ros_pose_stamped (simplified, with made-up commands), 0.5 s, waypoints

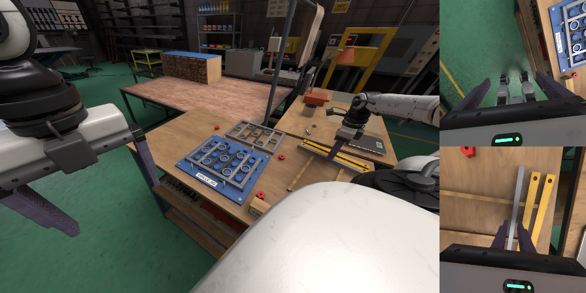R 142 -756 890, 0 0 -100, 3 -100 0, 27. L 371 -22 1093, 0 0 -100, 0 -100 0, 128. Base. Head -43 39. Camera 132 -59 1344, 57 -53 -63, -68 -73 0
right_pose: {position: {x: 0.1424, y: -0.7559, z: 0.8897}, orientation: {x: -1.000, y: -0.016, z: 0.000, w: 0.000}}
right_gripper: {position: 0.0267}
left_pose: {position: {x: 0.3713, y: -0.0223, z: 1.0927}, orientation: {x: -1.000, y: 0.000, z: 0.000, w: 0.000}}
left_gripper: {position: 0.1280}
base: {forward: 0.0000, left: 0.0000, turn_left: 0.000}
head: {pan: -0.754, tilt: 0.684}

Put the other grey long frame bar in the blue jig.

right_pose: {position: {x: 0.1424, y: -0.7559, z: 0.8866}, orientation: {x: -1.000, y: -0.015, z: 0.001, w: 0.000}}
right_gripper: {position: 0.0000}
left_pose: {position: {x: 0.3714, y: -0.0222, z: 1.0927}, orientation: {x: -1.000, y: 0.000, z: 0.000, w: 0.000}}
